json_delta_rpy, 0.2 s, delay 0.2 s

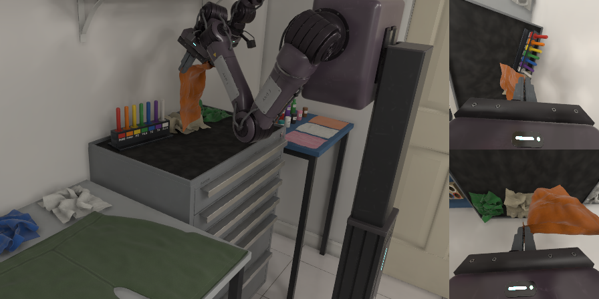R 554 -83 1259, 50 0 -87, -7 100 -4, 2. L 553 97 1259, 53 0 -85, 85 9 53, 2. Base. Camera -282 1154 1545, 49 -78 -39, -83 -55 7

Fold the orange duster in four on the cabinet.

{"right": {"position": {"x": -0.2, "y": -2.2, "z": -0.5}}, "left": {"position": {"x": -0.4, "y": -2.0, "z": 0.3}, "grip": 0.00}, "base": {"forward": -0.5, "left": -0.4, "turn_left": 0.0}}
